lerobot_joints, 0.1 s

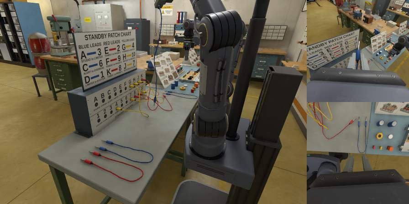R joints -19 -3 -35 82 -21 95 -27, 340 -421 311, 0 0 -100, 14 -99 0, 25. L joints -72 6 -19 58 -19 72 5, 383 -10 619, 67 -55 -50, -64 -77 0, 13. Torso joints 524. Base. Camera 19 797 544, 39 -81 -43, -90 -44 1
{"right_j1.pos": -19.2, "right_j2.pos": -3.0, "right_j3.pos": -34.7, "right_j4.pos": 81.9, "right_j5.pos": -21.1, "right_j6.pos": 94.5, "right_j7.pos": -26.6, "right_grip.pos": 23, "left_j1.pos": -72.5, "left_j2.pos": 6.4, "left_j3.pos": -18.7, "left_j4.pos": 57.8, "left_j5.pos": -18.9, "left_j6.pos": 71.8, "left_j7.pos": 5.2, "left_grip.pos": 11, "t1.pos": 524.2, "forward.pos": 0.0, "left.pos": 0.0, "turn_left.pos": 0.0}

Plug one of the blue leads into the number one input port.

{"right_j1.pos": -19.2, "right_j2.pos": -3.0, "right_j3.pos": -34.7, "right_j4.pos": 81.9, "right_j5.pos": -21.1, "right_j6.pos": 94.5, "right_j7.pos": -26.6, "right_grip.pos": 23, "left_j1.pos": -72.5, "left_j2.pos": 6.4, "left_j3.pos": -18.8, "left_j4.pos": 57.7, "left_j5.pos": -18.9, "left_j6.pos": 71.8, "left_j7.pos": 5.2, "left_grip.pos": 0, "t1.pos": 524.2, "forward.pos": 0.1, "left.pos": 0.0, "turn_left.pos": 0.0}
